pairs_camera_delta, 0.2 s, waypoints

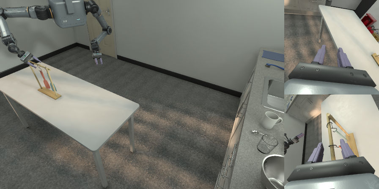R -948 -276 1528, 77 55 33, -44 83 -35, 55. L -465 -335 1837, 30 92 -24, -87 16 -48, 40. Base. Camera 1050, 1 -79 -62

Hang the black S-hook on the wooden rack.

R: position x=-15 y=-21 z=-11 rotation rx=-1.8 ry=-0.4 rz=+0.6 | L: position x=+0 y=+0 z=+0 | base forward=+0 left=+0 turn_left=+0.0
